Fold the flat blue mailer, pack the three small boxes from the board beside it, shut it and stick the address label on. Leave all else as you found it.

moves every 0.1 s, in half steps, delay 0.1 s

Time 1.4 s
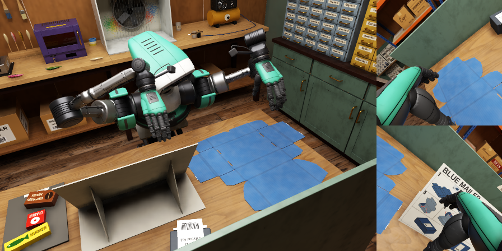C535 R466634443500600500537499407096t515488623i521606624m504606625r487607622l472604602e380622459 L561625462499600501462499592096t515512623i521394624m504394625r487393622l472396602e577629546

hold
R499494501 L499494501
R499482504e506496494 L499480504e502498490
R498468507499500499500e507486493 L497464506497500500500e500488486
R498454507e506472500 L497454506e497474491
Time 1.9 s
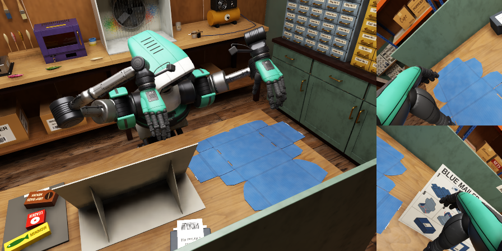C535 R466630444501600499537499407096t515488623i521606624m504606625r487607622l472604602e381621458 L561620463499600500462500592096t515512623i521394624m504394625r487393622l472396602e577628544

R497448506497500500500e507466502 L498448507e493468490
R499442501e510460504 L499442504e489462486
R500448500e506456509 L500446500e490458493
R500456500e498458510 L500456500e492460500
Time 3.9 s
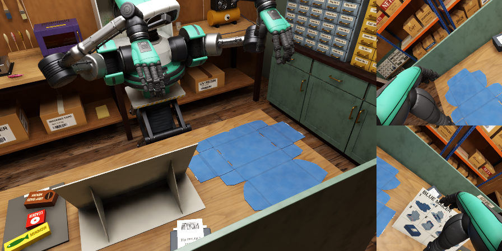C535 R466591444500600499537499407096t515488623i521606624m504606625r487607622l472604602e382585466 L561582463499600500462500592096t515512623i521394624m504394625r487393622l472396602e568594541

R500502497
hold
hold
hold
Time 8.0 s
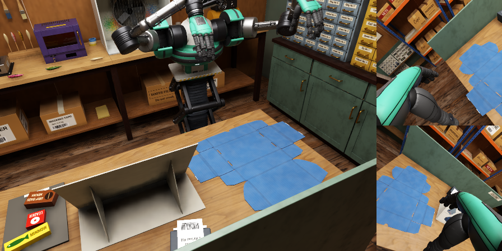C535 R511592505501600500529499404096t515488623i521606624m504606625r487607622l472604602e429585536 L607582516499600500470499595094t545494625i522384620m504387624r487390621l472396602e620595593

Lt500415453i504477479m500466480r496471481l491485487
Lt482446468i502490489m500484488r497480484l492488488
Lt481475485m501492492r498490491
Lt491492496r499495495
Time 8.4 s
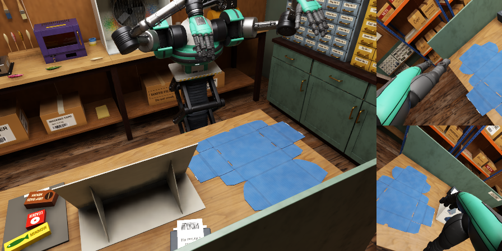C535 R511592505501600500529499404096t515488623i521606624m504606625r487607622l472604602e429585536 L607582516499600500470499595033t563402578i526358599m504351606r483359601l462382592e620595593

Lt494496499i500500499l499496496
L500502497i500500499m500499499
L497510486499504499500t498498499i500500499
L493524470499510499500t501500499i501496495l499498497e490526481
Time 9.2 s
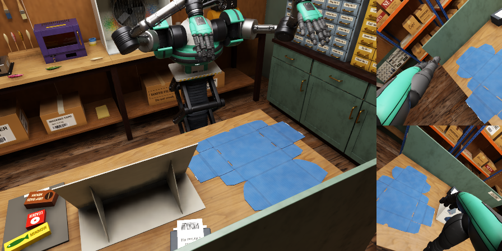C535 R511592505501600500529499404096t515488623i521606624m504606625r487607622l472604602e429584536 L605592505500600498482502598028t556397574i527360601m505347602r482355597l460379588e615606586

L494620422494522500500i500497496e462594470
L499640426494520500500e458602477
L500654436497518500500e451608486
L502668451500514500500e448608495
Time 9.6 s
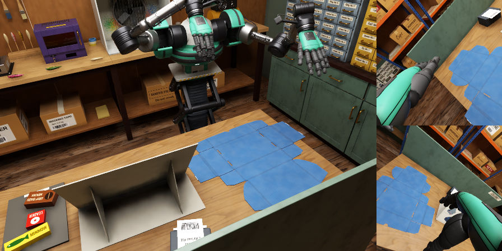C535 R511592505501600499529499404096t515488623i521606624m504606625r487607622l472604602e429585536 L604618489499600495498505600028t556396574i526360601m505347602r482355597l460379588e607626580

L503674466500510500500e448604506
L503670480501508499500e447594515
L503658494504506499500e450580517
L500638506506504497500e456566520
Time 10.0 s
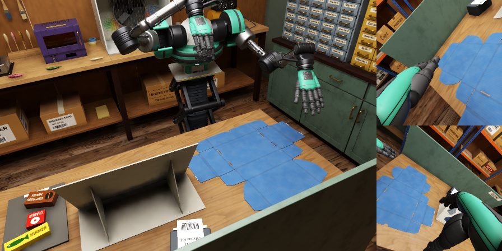C535 R511592505501600500529499404096t515488623i521606624m504606625r487607622l472604602e429585536 L605654482499600497505503600028t556396574i526360601m505347602r482355597l460379588e596645582

L500610511506504497500e466550519
L500572511e479532515
L500538506e489518508
hold
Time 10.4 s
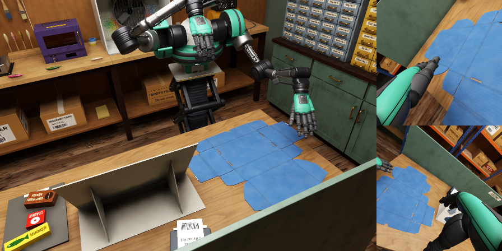C535 R511592505501600500529499404096t515488623i521606624m504606625r487607622l472604602e429585536 L605674484500600500508500600028t556396574i526360601m505347602r482355597l460379588e591653585

hold
L499498501
hold
Rt504502501i500502499
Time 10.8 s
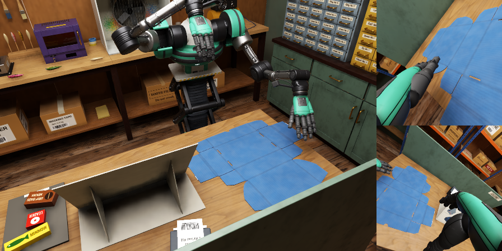C535 R511592505501600500529499404096t515488623i521606624m504606625r487607622l472604602e429585536 L605675484500600500508500600028t556396574i526360601m505347602r482355597l460379588e590653585

Rt531521502i501510496m500507499r500502499
Rt555551491i503526485m500518496r499512496l498504498
Rt554578471i505533477m500531489r497520491l494509493
Rt519588454i505527478m500536480r496532480l490515487
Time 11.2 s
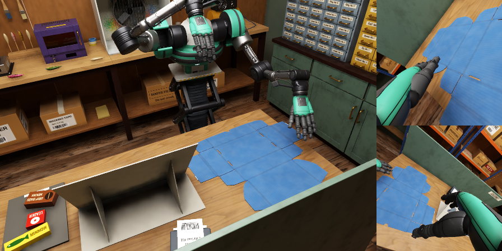C535 R511592505501600500529499404077t571535615i524628612m504626621r486619617l470607600e429585536 L605675484500600500508500600028t556396574i526360601m505347602r482355597l460379588e590653585

Rt489567461i503517483m501524485l491515485
Ri501508492m501512490r498514488
Rt485513494i500504495m500505495r499506494l497506493
Rt490505498i500502497m500504496
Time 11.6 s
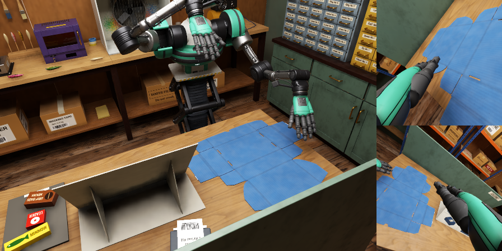C535 R511592505501600500529499404032t563600576i527642599m505650605r483643600l462620589e429585536 L605675484500600500508500600028t556396574i526360601m505347602r482355597l460379588e590653585

Rt494503499
R503502503503500497500t497502499
R510508504509500494500t500501499l499502497
R515514507514498492500
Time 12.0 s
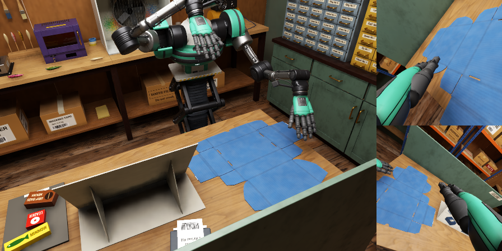C535 R512592506503600502529501404030t556604575i527644597m504654602r483645598l461621588e429585535 L605675484500600500508500600028t556396574i526360601m505347602r482355597l460379588e591653585

R524518510520498486500
R531522515529498481500t501500500
R536524520536500477500
R542524523543502472500t499500500e506524492
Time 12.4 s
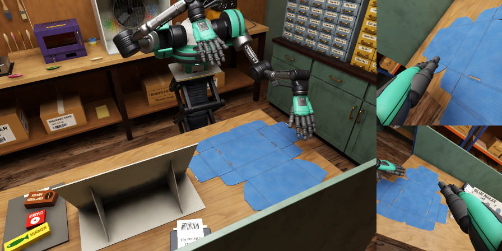C535 R518597510515597522531516406030t557603574i527644597m504654602r483645598l461620589e430589533 L605675484500600500508500600028t556396574i526360601m505347602r482355597l460379588e591653585

R546522528549502470500t497501500
R549518531557504467500t496501500
R552510531567508463500t499500500
R555498528576512460500
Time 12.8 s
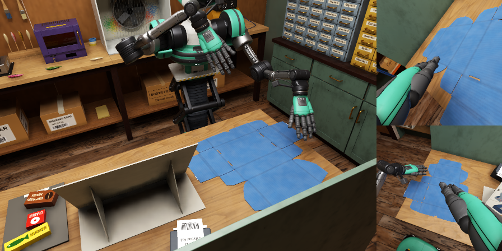C535 R529600517536574556536545418029t554604574i527644596m504654602r483645598l461620589e432597531 L605675484500600500508500600028t556396574i526360601m505347602r482355597l460379588e590653585

R552486522583514459500e511550492
R546474511591516459500e509552494
R541462494600520459500e509560497
R533456471608522460500e508566500
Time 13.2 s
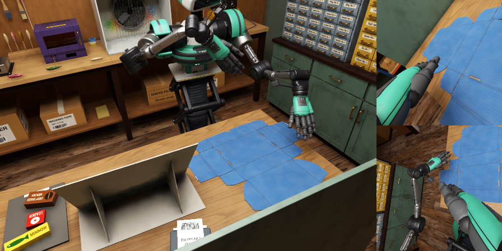C535 R540593521557514581546576454030t555604574i527644596m504653602r483645598l461620588e435608530 L605675484500600500508500600028t556396574i526360601m505347602r482355597l460379588e590653585

R524450444614524457500
R517446417617528451500
R517448408601532447500e511574512
R520452417572536448500e510560513
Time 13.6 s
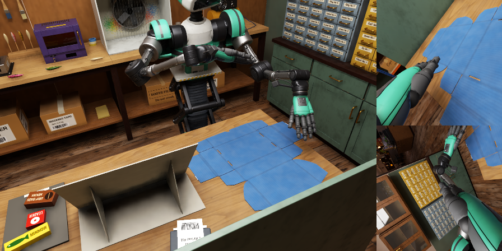C535 R545580507562445556565576501030t555604574i527644596m504653602r483645598l461620588e437620531 L605675484500600500508500600028t556396574i526360601m505347602r482355597l460379588e590653585

R522454437545540454500e511548512
R519460451532544461500e510542510
R512466455526548467500e508538511
R502478453527550474500e510538513
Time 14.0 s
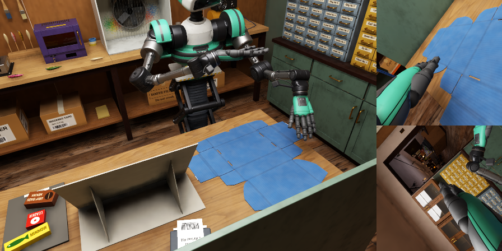C535 R548569491548413513588548497030t555604574i527644596m505653602r483645598l461621588e440632533 L605675484500600500508500600028t556396574i526360601m505347602r482355597l460379588e590653585

R495488452530550479500e510536513
R490502452533550482500e510536513
R483520450538548488500
R477538442547546494500
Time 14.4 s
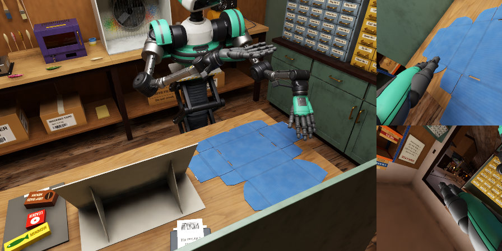C535 R546570479534409476589540477030t555604574i527644596m505653602r483645598l460621588e442639536 L605675484500600500508500600028t556396574i526360601m505347602r482355597l460379588e590653585

R465560420564540491500
R451600380595532478500
R442638353621524458500e528510503
R442658359627522444500e528500498
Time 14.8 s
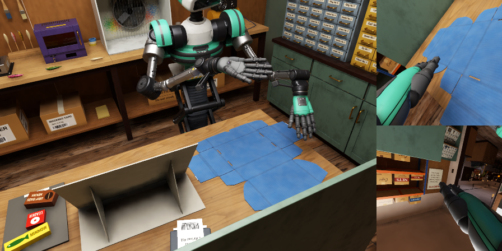C535 R536591453512440421590540483030t555604574i527644596m505653602r483645598l460621588e446644538 L605675485500600500508500600028t556396574i526360601m505347602r482355597l460379588e590653585

R445654386617524437500e527492493
R451650417609526434500e526492492
R457644444602530435500e521490493
R464638468594534439500e521490493
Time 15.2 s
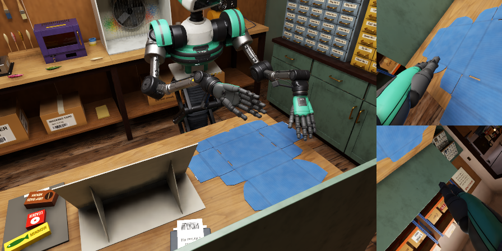C535 R525626433485517403599507486030t555604574i527644596m504653602r483645598l460621588e451642537 L605675484500600500508500600028t556396574i526360601m505347602r482355597l460379588e590653585

R469626488589536445500e520490495
R479616504582538449500e520492495
R483602514574538453500e518492496
R488588522569538459500l500502497e517492497
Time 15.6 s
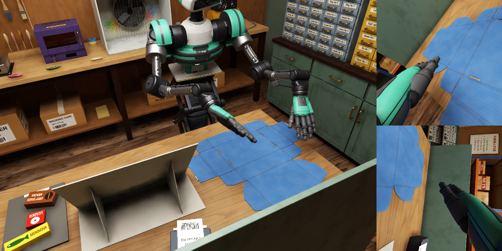C535 R520650433480570431592488462030t555604574i527644596m504653602r483645598l460621588e455641536 L605675484500600500508500600028t556396574i526360601m505347602r482355597l460379588e590653585

R492574527561536463500e514492497
R497564528554534470500e513494496
R499552528549530475500e511494497
R500542525541526480500e511496497
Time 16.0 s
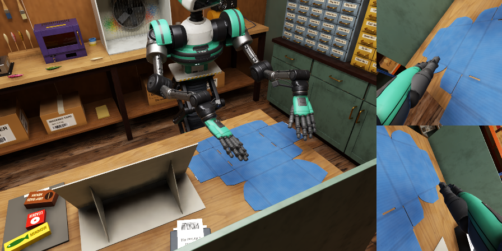C535 R519668441490597476573491433030t555604574i527644596m505653602r483645598l461621588e458640535 L605675484500600500508500600028t556396574i526360601m505347602r482355597l460379588e590653585

R500532523534522484500e508496500
R500524520527518488500e507496499
R501516516520514489500e504496499
R501510510513508493500
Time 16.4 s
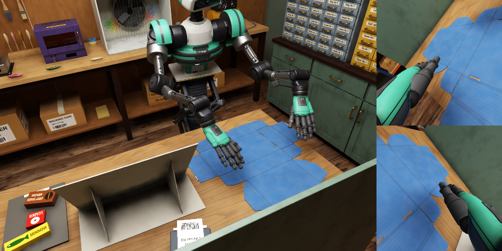C535 R519674445499600497563498422030t555604574i527644596m504653602r483645598l461621588e460639535 L605675484500600500508500600028t556396574i526360601m505347602r482355597l460379588e590653585

hold
R501502501
R500500500
hold
hold
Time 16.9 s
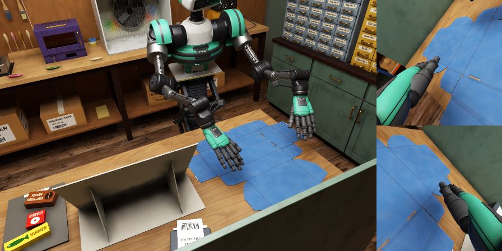C535 R520675446500600500562500422030t555604574i527644596m504653602r483645598l461621588e460639535 L605675484500600500508500600028t556396574i526360601m505347602r482355597l460379588e590653585

hold
R501524499503502503500 L501526499503500500500
R503550497506502503500 L503552497506500500500
R504566496506502503500 L503568494507500499500
R506562494504502504500 L503562494506500497500
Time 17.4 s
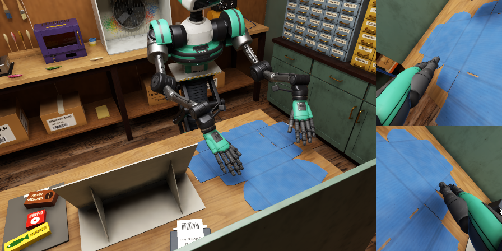C535 R520682446499600503561503421030t555604574i527644596m504653602r483645598l461621588e462638535 L605682484500600503508497600028t556396574i526360601m505347602r482355597l460379588e590653585

R504550496 L501552496504500499500
R501536499501500501500 L501538499504500499500
R500528500501500501500 L500528500
R500522500501500501500 L499522501501500499500
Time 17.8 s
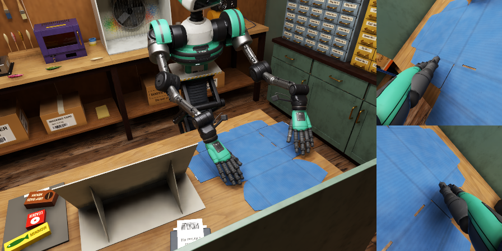C535 R521692445497600505561506421030t555604574i527644596m504653602r483645598l461621588e467637535 L606692483501600506508493599028t556396574i526360601m505347602r482355597l460379588e589653585

R500514500501500501500 L499516501e506500503
Le507498502
hold
Rm500497503 L500500500
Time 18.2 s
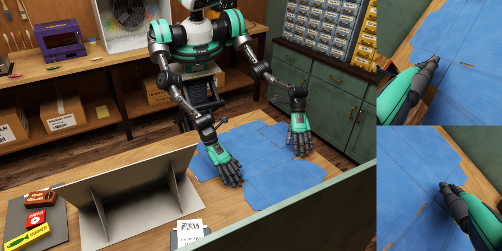C535 R521694445496600505560506421031t555604574i527644596m504655600r483645598l461621588e469636535 L605695484501600507508493599028t556396574i526360601m505347602r482355597l460379588e589653585

R497504503
R496502510m500497504 L496498507501500501500
R493500518503500503500l499502497 L491496514
R488500528m500496505 L487496524
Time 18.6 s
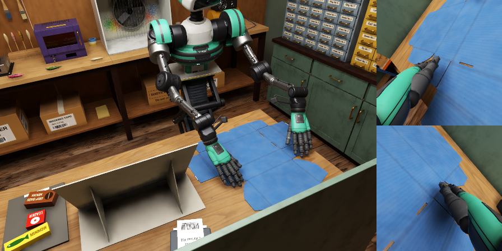C535 R520694446496600505560506421031t555604574i527644596m504655600r483645598l461621587e468637536 L605695485501600507508493599028t556396574i526359601m505347602r482355597l460379588e589653585

R482502534m500497504 L487496529
R481502538m500496505 L487498532
R481502541m501495505 L485498534
R481502541 L485500534
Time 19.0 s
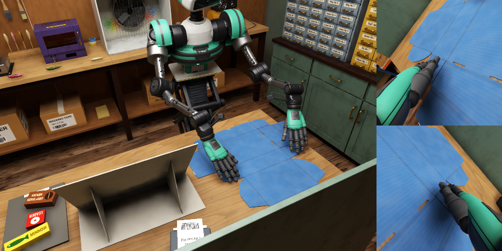C535 R517693453496600504560506421031t555604574i527644596m504654601r483645598l460621588e457647540 L602694491501600507508493599028t556396574i526359601m505347602r482355597l460379588e590660592

R481502541 L485500534501502501500
R481502541 L485500534
R482504539 L485500534500502500500
R482504539 L487500532
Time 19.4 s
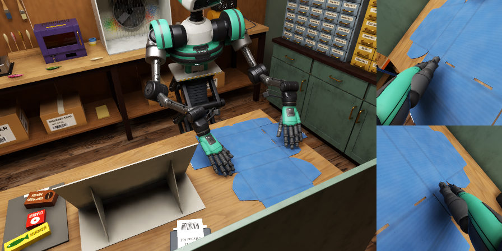C535 R513693461496600504560506421030t555604574i527644596m504653602r483645598l460621588e450653544 L598694498501600507509493599028t556396574i526359601m505347602r482355597l460379588e590664599

R481502541 L487500532
R481502541 L485498534501502501500
R481502538m501496504 L485500534
R481502538e464510515 L487500532
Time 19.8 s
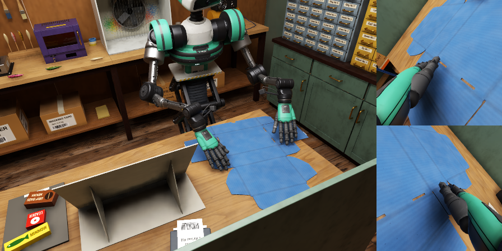C535 R510693468496600504560506421030t555604574i527644596m504653602r483645598l460621588e444656548 L596694505500600507510493599028t556396574i526359601m505347602r482355597l460379588e590667604

R482502539m501496505 L487500532
R481502541m501496505 L485500534500502500500
R481502541m501496505 L485498534
R481502541 L485500534
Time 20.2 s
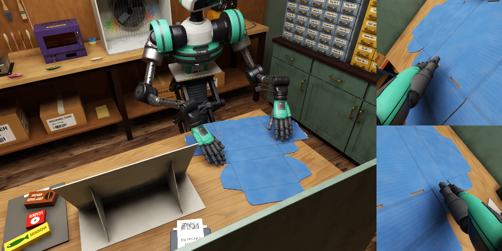C535 R506693476496600504560506421030t555604574i527644596m505653602r483645598l460621587e435659553 L592694512501600507511493599028t556396574i526359601m505347602r482355597l460379588e589670612

R482502539m500497504 L485500534
R482502539 L485500534
R481502541m500498503 L487500532501502501500
R479502539m500494506 L487500532
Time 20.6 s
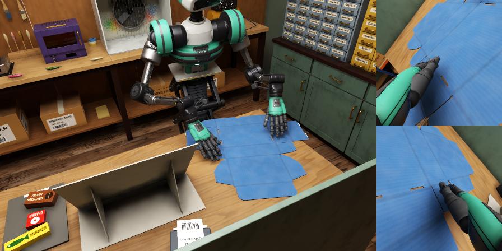C535 R503693484496600505560506421030t555604574i527644596m504654602r483645598l460621587e429661557 L589694519500600507511493599028t556396574i526359601m505347602r482355597l460379588e589672618

R482502539m500493507 L485500534500502500500
R481502541m500497502 L485498534
R482504539m501499500 L487500532
R487506527m501500499 L491500520
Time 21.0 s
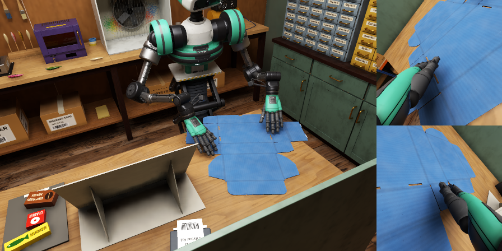C535 R500693491496600504561506421029t555604574i527644596m504651606r483645598l460621587e425661561 L587694525500600506512494599028t556396574i526359601m505347602r482355597l460379588e588674623

Rm501500498
Rm501500498
R499504501m501500498
R499500501m501500497 L501498499500502500500
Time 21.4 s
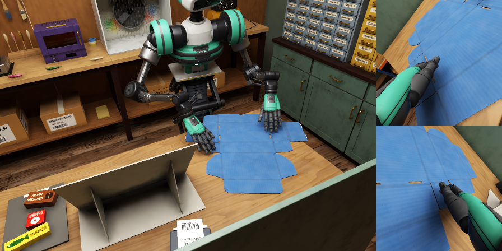C535 R499693493496600504561506421029t555604574i527644596m504652604r483645598l460622587e422661563 L586694527500600507512493599028t556396574i526359601m505347602r482355597l460379588e588674625

R499484499503498500500m501501496 L509486494494506500500
R499468499500494497500m501501495 L521478490487510501500
R494464528499486496500m500501498 L543486489482518504500
R490472565499478499500m499501501l500502497 L560500493479524507500
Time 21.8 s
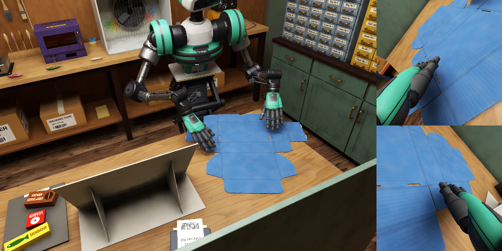C535 R499689493497600504563505422030t555604574i527644596m505653600r483645598l460622587e422660562 L589691525500600501518499598028t556396574i526359601m505347602r482355597l460379588e590673625

R489476586499472499500m499502501 L569506494476526507500
R488476589500472497500m500500502 L568508490476524507500e517490509
R488478589500472497500 L565514479477524508500e514490489
R491482586500470497500m500499501 L559518469479526510500e515488469
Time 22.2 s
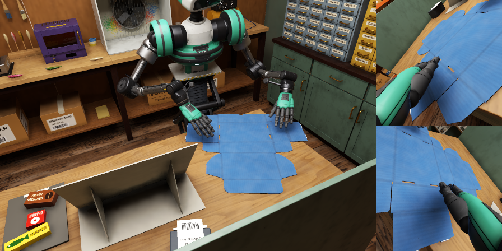C535 R496684510498600502577503436030t555604574i527644596m504654601r483645598l461622587e412657568 L602692523494599485535516592028t556396574i526360601m505347602r482355597l460379588e594671629

R496494582501468499500 L556526460480528511500
R500504581501468499500 L552530453480528511500
R504516579501466499500 L549532447480528511500
R507522577501466499500 L541530450481526510500
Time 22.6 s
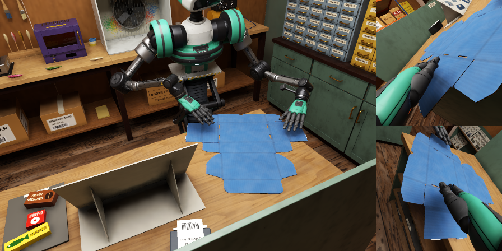C535 R496683527499600501589501455030t555604574i527644596m504654602r483645598l461622587e403652575 L613698513481594473550533580028t556396574i526360601m505347602r482355597l460379588e598668619

R509524572501466499500 L525520468489516505500
R509522569503468500500
R505514545503478500500 L501502501
R503504517
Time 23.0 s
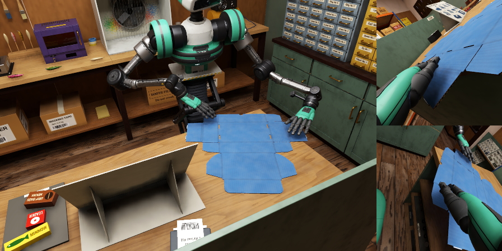C535 R497688542499600502598502478030t555604574i527644596m504654602r483645598l461622587e398649579 L618701508475592469556540572028t556396574i526360601m505347602r482355597l460379588e600662607

R501500501
hold
R500498497500504500500 L497496497501498499500
R499494482499516499500 L486478483511494492500
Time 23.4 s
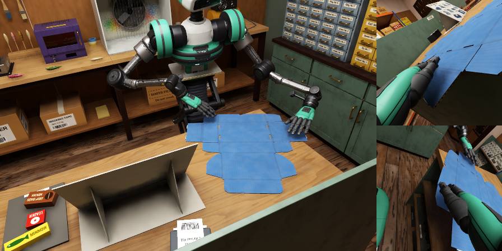C535 R498688542499600502598502478030t555604574i527644596m504654602r483645598l461622587e398650579 L618701508475592469556540572028t556396574i526360601m505347602r482355597l460379588e600662607

R499490465499530499500 L472460466521488485500
R501488455499538499500 L461454454526484481500
R504488449496540499500 L454462452529480481500
R504496443497536500500 L447472451526478483500
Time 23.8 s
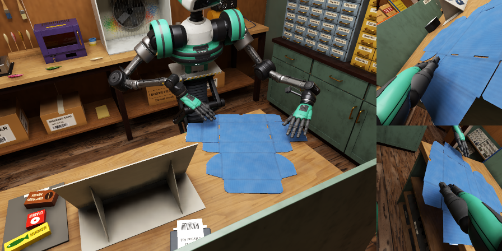C535 R498686535500600501591500458030t555604574i527644596m504654602r483645598l461622587e400652579 L612694501488598482553522582028t556396574i526360601m505347602r482355597l460379588e601660604

R504506438499534501500 L443482449526476486500
R504510435500532500500 L440488447526476486500
R505512434500532500500 L444486448524476488500
R505512431499530501500 L464490468514484492500
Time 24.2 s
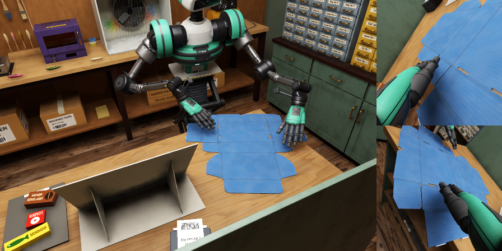C535 R499688520501600501576500435030t555604574i527644596m504654602r483645598l461622587e408659576 L600690490500600503537497593028t556396574i526360601m505347602r482355597l460379588e595655591

R507510429497530500500 L486494488
R510510429497532500500
R511510434499530501500
R506506458499518501500
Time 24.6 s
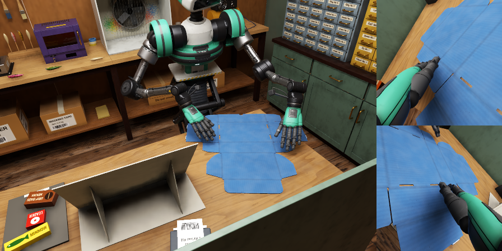C535 R500690507500600501561500421030t555604574i527644596m504654602r483645598l461622587e415662572 L598690488502600505534495594028t556396574i526360601m505347602r482355597l460379588e594654589

R502502484
hold
hold
hold
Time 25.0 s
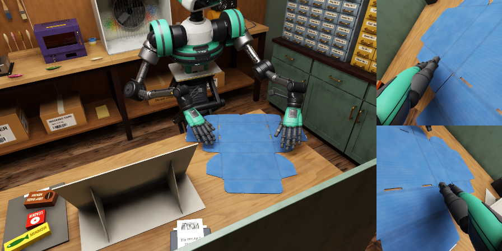C535 R501690503500600500557500418030t555604574i527644596m504654602r483645598l461622586e419664570 L598690488502600504534495594028t556396574i526360601m505347602r482355597l460379588e594654589

hold
R501508499 L499512499501500499500
R503518497l500501498 L497520500503500500500
R504524499 L496526499503500500500
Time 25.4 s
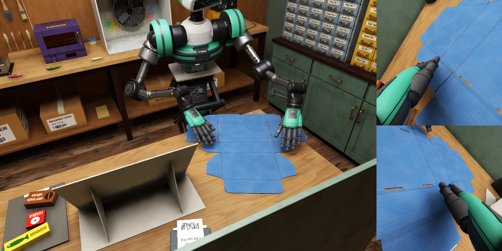C535 R501692503500600500557500418030t555604574i527644596m504654602r483645598l461622587e420664571 L598692488502600506534494594028t556396574i526360601m505347602r482355597l460379588e594654589

R504520499l499502497 L499524499503500500500
R501512499l499502497
L500504500
Rm500499501 Li500497496
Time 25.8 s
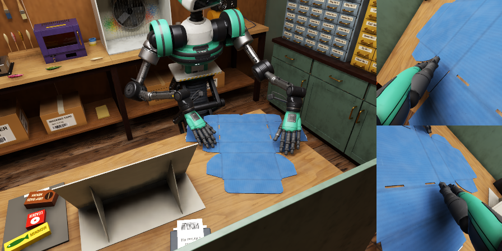C535 R502695503500600499557499418031t555604574i527644596m504655600r483645598l460621587e420665571 L598695488502600507534493594029t556396574i526359600m505347602r482355597l460379588e593654588

Li501497495
Li501497495
Rm500498502 Li501497495
Rm500497503 L499500501i501497495
L500500508501502499500i500497494
L500500517i500500498
